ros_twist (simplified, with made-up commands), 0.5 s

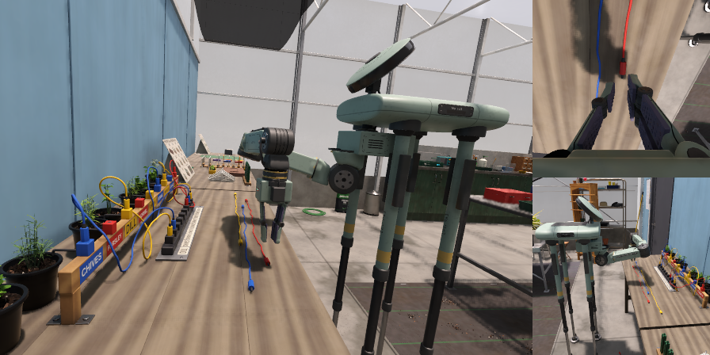R 535 286 910, 0 3 -100, -99 -14 -1, 19. Base. Camera 654 966 1174, -14 -98 -16, -99 13 8

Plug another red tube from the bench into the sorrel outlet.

twist: {linear: {x: -0.003, y: 0.000, z: -0.028}, angular: {x: 0.00, y: 0.00, z: -0.04}}
gripper: {position: 0.019}
cmd_vel: {linear: {x: 0.000, y: 0.000}, angular: {z: 0.000}}
